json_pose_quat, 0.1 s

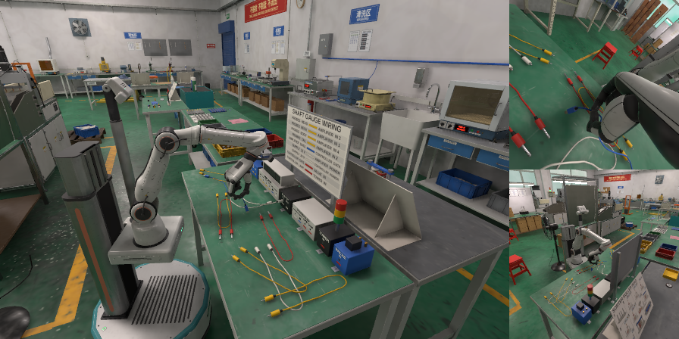R 514 14 909, 2 -3 -100, -84 -55 0, 0, tips 24 57 155, 27 74 156, 9 64 89, -15 62 79, -32 60 72. Base. Camera 540 -1045 1554, 4 91 -42, 100 -4 0
{"arm": {"position": [0.514, 0.014, 0.909], "rotation": [0.008, 0.880, -0.475, 0.015], "gripper": 0.000, "thumb": [0.024, 0.057, 0.155], "index": [0.027, 0.074, 0.156], "middle": [0.009, 0.064, 0.089], "ring": [-0.015, 0.062, 0.079], "little": [-0.032, 0.060, 0.072]}, "base": [0.000, 0.000, 0.000]}

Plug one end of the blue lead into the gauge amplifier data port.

{"arm": {"position": [0.521, 0.019, 0.897], "thumb": [0.025, 0.064, 0.151], "index": [0.028, 0.068, 0.153], "ring": [-0.014, 0.062, 0.079], "little": [-0.031, 0.059, 0.072]}}
